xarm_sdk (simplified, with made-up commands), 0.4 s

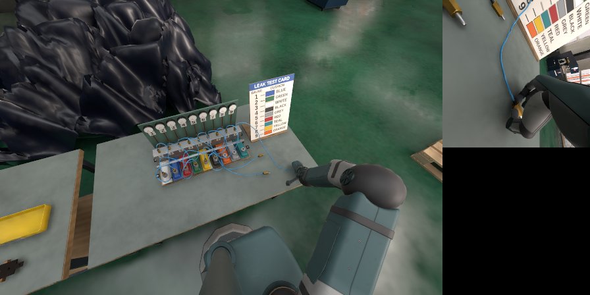R 498 378 797, 34 -18 -92, 34 94 -5, 5, tips 16 32 106, 18 60 105, 7 43 74. Base. Head 70 60. Camera -39 233 1644, 17 47 -86, 94 -34 0
arm.set_servo_cartesian([497.7, 377.6, 797.0, -176.7, 22.5, 161.5])
arm.set_gripper_position(46)
arm.move_thumb(16.1, 31.7, 106.3)
arm.move_index(18.4, 60.4, 105.0)
arm.move_middle(6.5, 43.3, 74.1)
base.move(0.0, 0.0, 0.0)
head.move(70.3, 60.0)

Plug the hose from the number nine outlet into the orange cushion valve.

arm.set_servo_cartesian([495.6, 372.3, 784.0, -175.2, 22.3, 162.4])
arm.set_gripper_position(0)
arm.move_thumb(20.1, 49.9, 96.1)
arm.move_index(21.5, 46.2, 97.8)
arm.move_middle(6.6, 43.3, 69.8)
